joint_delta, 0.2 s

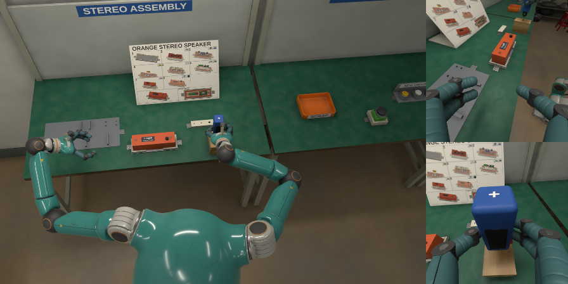R joints 92 45 -47 123 25 -92 155, 597 -25 162, 84 21 -50, 25 -97 1, 36, tips 0 -27 145, 12 26 146, -12 26 146. L joints 16 65 53 89 -68 98 -146, 428 501 133, 47 -67 -57, -82 -58 1, 60, tips 0 39 138, 12 -38 139, -12 -38 139. Torso joints 346. Base. Camera -343 -63 1591, 51 3 -86, 14 -99 5

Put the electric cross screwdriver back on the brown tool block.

R500500501498505499499501t500498500i500502500m500502500 L500500500500500500500501t500499499i500500500m500500500 B500500500
